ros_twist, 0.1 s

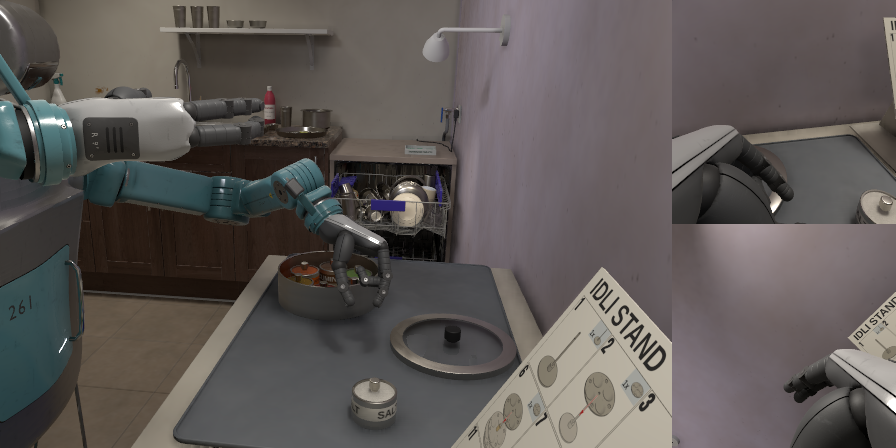R 445 -158 408, 19 98 9, 98 -18 -10, 96, tips 15 -12 123, 21 106 124, 4 106 125. L 615 60 113, 4 -64 -76, -100 -6 1, 14, tips 15 -27 124, 15 -67 126, 6 -43 74. Camera 606 -710 456, -4 96 -29, 100 5 2

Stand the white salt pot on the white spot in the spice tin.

right_twist: {linear: {x: 0.000, y: 0.000, z: 0.000}, angular: {x: 0.00, y: 0.00, z: 0.00}}
right_gripper: {position: 0.096}
right_thumb: {thumb_x: 0.000, thumb_y: 0.000, thumb_z: 0.000}
right_index: {index_x: 0.000, index_y: 0.000, index_z: 0.000}
right_middle: {middle_x: 0.000, middle_y: 0.000, middle_z: 0.000}
left_twist: {linear: {x: 0.034, y: -0.187, z: -0.002}, angular: {x: -0.06, y: 0.03, z: -0.08}}
left_gripper: {position: 0.014}
left_thumb: {thumb_x: 0.000, thumb_y: 0.000, thumb_z: 0.000}
left_index: {index_x: 0.000, index_y: 0.000, index_z: 0.000}
left_middle: {middle_x: 0.000, middle_y: 0.000, middle_z: 0.000}
